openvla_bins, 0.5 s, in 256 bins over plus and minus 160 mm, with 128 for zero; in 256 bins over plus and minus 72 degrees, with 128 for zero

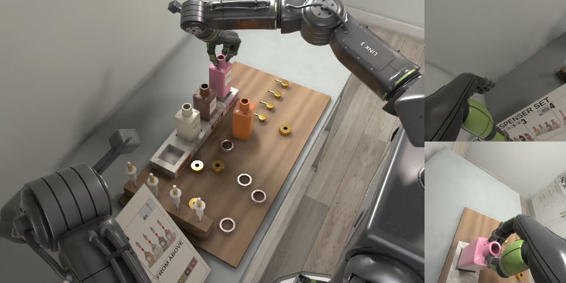R 24 -239 1134, 0 63 78, 72 -54 43, 21, tips 15 30 124, 23 65 125, 6 65 125, -10 43 56, -22 42 51. L -213 129 551, 1 62 78, 86 39 -32, 96, tips 15 12 123, 21 -106 124, 4 -106 125, -13 -107 122, -28 -104 102. Base. Camera 920, -1 -63 -78

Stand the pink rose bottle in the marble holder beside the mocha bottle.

129 135 135 129 127 128 15 128 128 128 128 128 128 128 128 128 128 128 128 128 128 128 128 128 128 128 128 128 255 128 128 128 128 128 128 128 128 128 128 128 128 128 128 128 128 128 128
